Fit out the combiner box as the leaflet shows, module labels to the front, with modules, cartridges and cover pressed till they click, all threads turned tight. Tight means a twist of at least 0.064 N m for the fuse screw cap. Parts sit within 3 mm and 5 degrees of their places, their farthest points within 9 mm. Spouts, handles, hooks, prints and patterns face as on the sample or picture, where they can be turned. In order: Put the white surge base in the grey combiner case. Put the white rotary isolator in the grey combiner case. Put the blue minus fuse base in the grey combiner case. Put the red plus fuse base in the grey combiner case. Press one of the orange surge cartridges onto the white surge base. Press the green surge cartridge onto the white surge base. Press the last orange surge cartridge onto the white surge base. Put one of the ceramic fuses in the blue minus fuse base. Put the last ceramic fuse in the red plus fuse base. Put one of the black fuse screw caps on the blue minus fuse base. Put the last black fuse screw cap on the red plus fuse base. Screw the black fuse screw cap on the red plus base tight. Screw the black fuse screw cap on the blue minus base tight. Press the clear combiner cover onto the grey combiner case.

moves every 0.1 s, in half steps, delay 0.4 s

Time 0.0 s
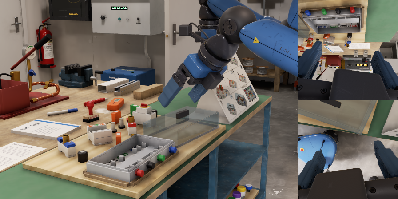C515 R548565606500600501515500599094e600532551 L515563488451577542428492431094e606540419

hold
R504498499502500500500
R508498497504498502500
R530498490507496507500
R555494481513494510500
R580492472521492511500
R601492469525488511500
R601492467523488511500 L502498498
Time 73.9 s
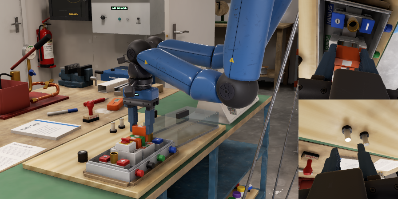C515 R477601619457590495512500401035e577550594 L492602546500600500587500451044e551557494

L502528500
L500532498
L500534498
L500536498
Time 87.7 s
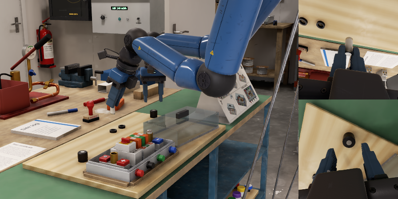C515 R501605651500600500599500511049e568541608 L468589575463591521453501412013e541554505

L512504373500476502500
L511512380500478502500
L510520392498480502500
L508530420498484502500
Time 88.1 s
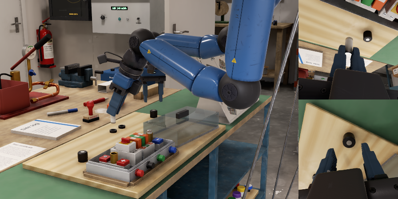C515 R501605651500600500599500511049e568541608 L471588547460591513470500405013e553557491

L505536448500490502500
L501528474500494500500
L501514492
L500506500
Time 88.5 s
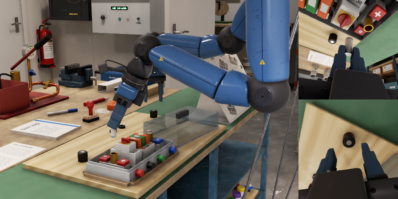C515 R501605651500600500599501511049e568541608 L473590521457590507486501401013e567557482

hold
hold
hold
L500504498
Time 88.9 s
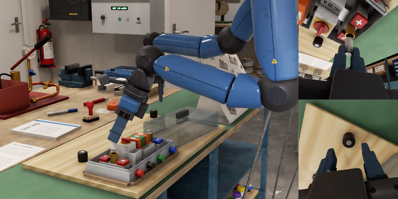C515 R501605651500600500599500511049e568541608 L474596514457590505491501400013e572556481

L500510498498502500500
L500512500
L500510500
L500506500
hold
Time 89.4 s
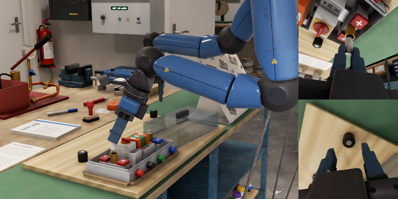C515 R501605651500600500599500511049e568541608 L474596514457590504491501400013e572556481

hold
L500504500
L500508500
L500516500
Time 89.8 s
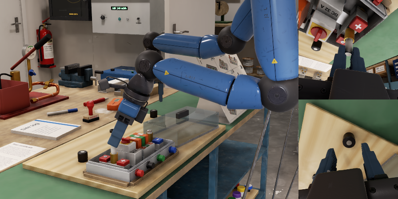C515 R501605651500600500599500511049e568541608 L474599514457590504490500401013e572556481

L500524498
L502520498
L502510500
L502506500
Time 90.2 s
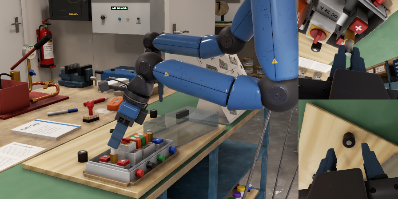C515 R501605651500600500599500511049e568541608 L474600514457590504490500401013e572556481

L500502500
hold
hold
R500508500
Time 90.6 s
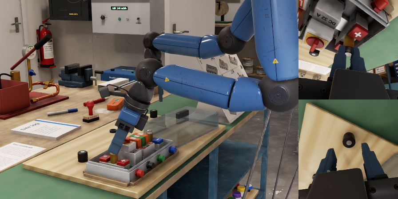C515 R501605651500600500599500511049e568541608 L474604514457590504490500401013e573556481

R502518500
R502534500
R502548500
R502550500
R500540500
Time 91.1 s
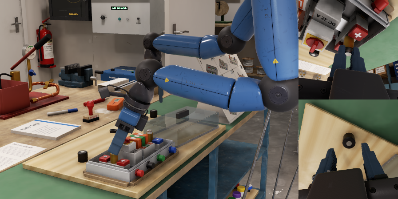C515 R501606651500600500599500511049e568541608 L474604514457590504490500401013e573556481

R500524500
R500512500
hold
R500500500500500498500
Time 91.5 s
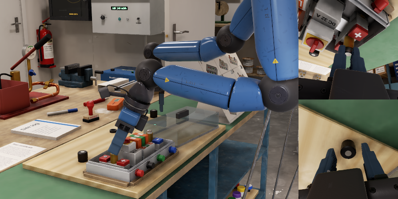C515 R501615651500600500599500511049e567541609 L474604514457590504490500401013e573556481

R500500500500500498475 L500500500500500500512
hold
hold
hold
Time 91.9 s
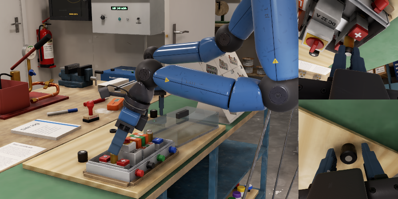C515 R501619651500600500599500511049e566540610 L474604514457590504490500401013e573556481

hold
hold
hold
hold
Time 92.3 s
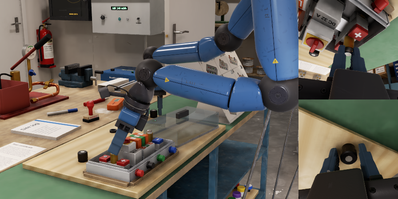C515 R501619651501600500599500511032e566539610 L474604514457590504490500401021e573556481

R500490498500498500500 L500486500
R501478494500494500500 L500472500502498498500
R501456478500484500500 L497464506509486495500
R499432458500470500500 L490462513515472492500
R497418429500450500500 L479476523526450487500
R496416407500432500500 L468492532534430484500
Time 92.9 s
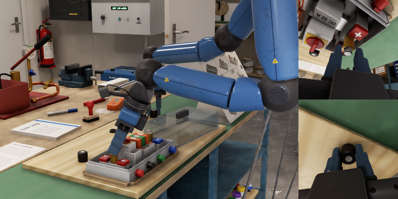C515 R501618651500600500599500511028e566540610 L474603514457590504490500401025e572556481

R496432391500420498500 L461500537537416483500
R495454382498414498500 L461500539537410483500
R495476380498412498500 L460500541537406483500
R497492383498412500500 L460500541534406484524
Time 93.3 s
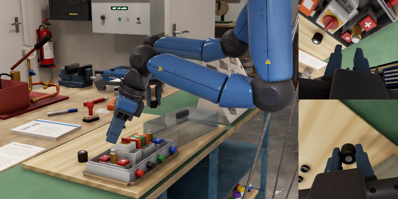C515 R501607644500600500596500528028e571545603 L472596517460592506506509401025e566557484

R497500383498412500500 L461500539529404482500
R495500380500412500500 L461500539525404479500
R495502380500414500500 L463504538521404477500
R495500382498414500500 L465514536516404472500
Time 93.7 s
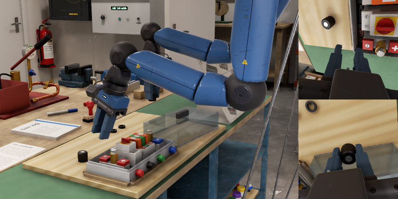C515 R500594617500600501555499583028e575549592 L462596526469595509572530438025e553557490

R497500385498414498500 L470528532506416471500
R497502385498416498500 L477538525500432472500
R495512395498422500500 L488530515497456477500
R496522409500432502500 L497516506496478483500
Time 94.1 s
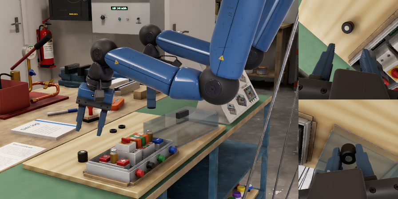C515 R499594591500600501491499600028e577551583 L454597535478597507597522509049e538555497

R499530433500452500500 L502506502497492492500
R501530460498470500500
R500522482498486500500
R501512496
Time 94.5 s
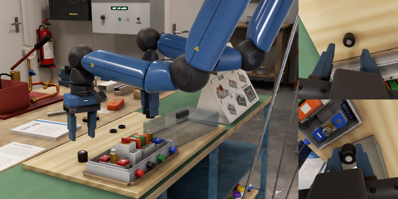C515 R498595566500600501433500575028e576550576 L448604540496600501582502557049e523549504

L500500500
hold
hold
hold
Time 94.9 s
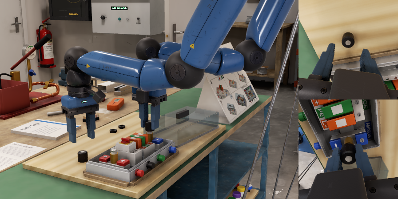C515 R498601555500600501416500555028e575549572 L449605541500600500580500560049e521547505

R500500500 L500506500
L500518500500498500500
L498536500
L498550500
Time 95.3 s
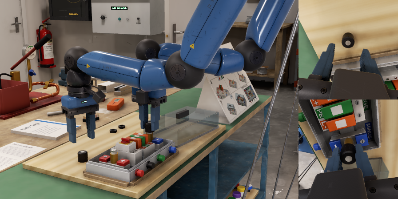C515 R498602555500600501416500555028e575550572 L449605541500600500580500559049e521548505

L500550500
L502542500
L502526500
L500512500
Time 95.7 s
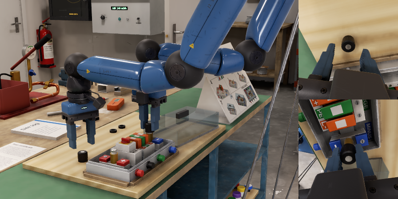C515 R498602555500600501417500555028e575549572 L448611540500600500580500560049e520547505

hold
hold
L500500500500500500475
hold
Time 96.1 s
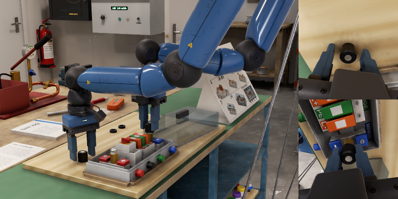C515 R498602555500600501417500555028e575549572 L448619541500600500580500560049e519547506

hold
hold
hold
hold
hold
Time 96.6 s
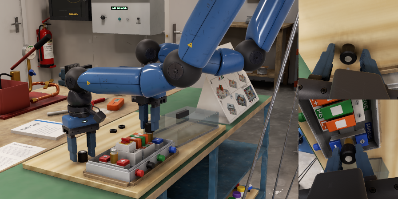C515 R498602555500600501417500555028e575549572 L448619541500600500580500560049e519547506

hold
L502490498500498500500
L504476497500494500500
L511448489500478500500
L521424478500460500500
L533416466500436500500
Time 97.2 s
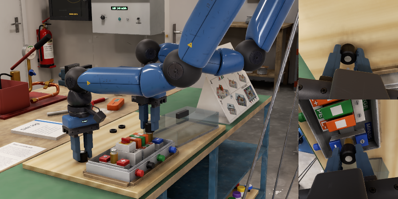C515 R498602555500600501417500555028e575549572 L448619541500600500580500560028e519547506

L542422457500414498500
L549448452500402498500
L551476448498398498500
L551492446498396498500
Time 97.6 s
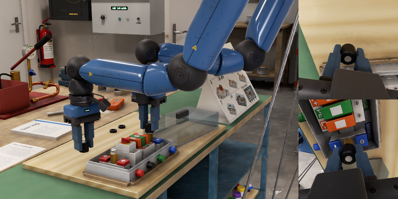C515 R498602555501600501417500555028e575549572 L450611539500600500572500569028e523549504

L549498448500396500500
L549502452500402500500
L544504457500412498500
L532514468500434500500
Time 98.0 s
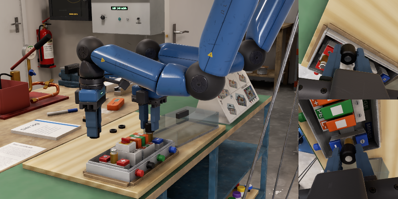C515 R498602555500600501417500555028e575549572 L459597529500600500515500599028e533554498

L521524478498456500500
L511522489498476500500
L502514496500492500500
hold
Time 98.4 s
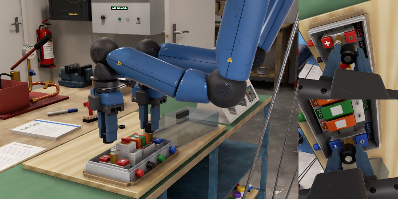C515 R498602555500600501417500555028e575549572 L471597517500600501436500577028e545556492

hold
hold
R500500500500484500500 L502504502500486500500
R498504500500466500500 L502508502500468500500
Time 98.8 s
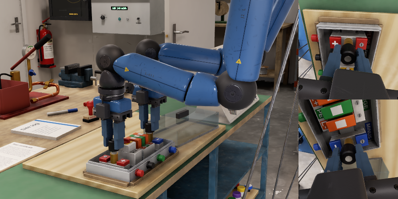C515 R498602555500600501417500555028e575549572 L474601514500600500421500561028e549557490

R498506500500448502500 L500508500500448500500
R500506500500434502500 L498506500500434500500
R500504500500428500500 L498504500500430500500
R500502500500428500500 L500502500500428500500
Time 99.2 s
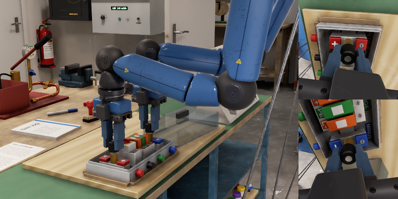C515 R498602555500600501414500551028e575549572 L474602514500600500419500558028e549557490

R500502500500428500500 L500502500500428500500
R502502500500428500500 L502502498500428500500
R502500500500428500500 L502502500500428500500
R502500500500428500500 L502500502500426500500
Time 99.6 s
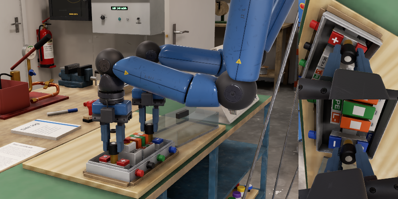C515 R498603555499600501401499514028e576550573 L474603514500600500403500522028e549557490

R502500502500428500500 L502500502500426500500
R502502502500430500500 L500502500500430500500
R500504500500442500500 L500504500500444500500
R500506500500458500500 L500506500500460500500
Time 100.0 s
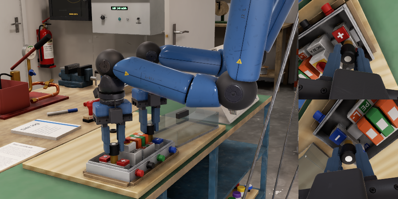C515 R498604555499600500412500453028e576550573 L474604514500600500408500461028e549557490

R500504500500478500500 L500504500500478500500
hold
hold
R500500500500522500500 L500502500500524500500
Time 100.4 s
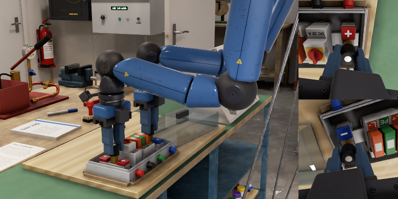C515 R498604556499600500446500416028e576550573 L474604514500600500438500421028e549557490

R500502500500552500500 L500502500500552500500
R500502500500582500500 L500502500500582500500
R500502500500604500500 L500502500500606500500
R500502500500616500500 L500502500500618500500
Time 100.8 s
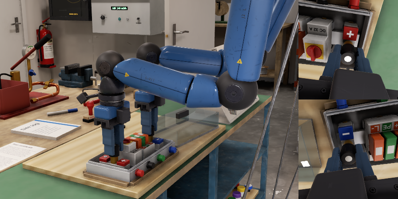C515 R498605556499600500453500411028e576550573 L474605514500600500446500416028e549557490

R500502500500618500500 L500502500500618500500
R500502500500618500500 L500502500500618500500
R500502500500616500500 L500502500500618500500
R500502500500616500500 L500502500500618500500
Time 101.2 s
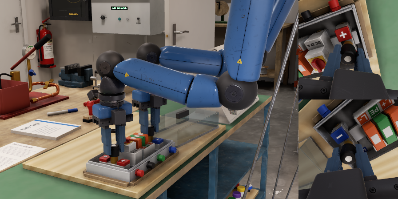C515 R498605556499600500413499451028e576550573 L474605514500600500409500459028e549557490

R500502500500616500500 L500502500500618500500
R500502500500616500500 L500502500500620500500
R500502500500618500500 L500502500500620500500
R500502500500618500500 L500502500500618498500
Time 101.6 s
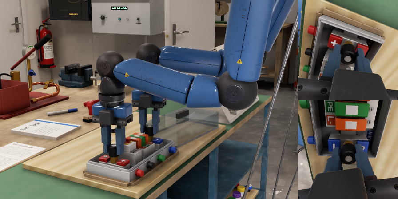C515 R498605556499600501404499527028e576550573 L474605514500600500406500534028e549557490

R500502500500616500500 L500502500500618498500
R500502500500618500500 L500502500500618500500
R500502500500616500500 L500502500500618500500
R500502500500616500500 L500502500500618500500
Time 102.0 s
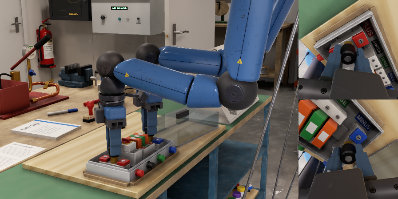C515 R498605556500600501460499592028e576550573 L474605514500600500468500595028e550557490

R500502500500618500500 L500502502500618500500
R500502500500616502500 L500502502500618500500
R500502500500616502500 L500502500500618498500
R500502500500618500500 L500502500500618498500
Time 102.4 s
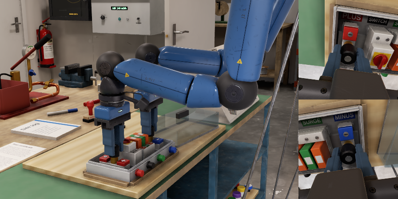C515 R498605556500600500546500589028e575549573 L474605514500600500553500585028e549557490

R500502500500616500500 L500502500500616500500
R500502500500616500500 L500502500500616500500
R500502500500614502500 L500502500500612498500
R500500500500592502500 L500502500500592498500
